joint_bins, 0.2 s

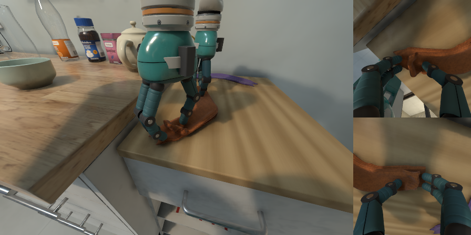R joints 87 39 -68 75 83 -88 54, 550 -106 207, 0 0 -100, 100 0 0, 41, tips 0 -30 145, 12 28 146, -12 29 146. L joints 95 33 -80 107 -95 83 37, 373 -10 206, -1 0 -100, 56 -83 0, 41, tips 0 30 145, 12 -28 146, -12 -29 146. Torso joints 468. Base. Camera 195 -6 352, 80 -6 -59, -7 -100 0

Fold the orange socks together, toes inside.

129 126 128 123 128 128 125 81 128 128 128 128 128 128 128 127 128 127 130 128 131 128 128 129 82 128 128 128 128 128 128 128 128 128 128 128 128 128
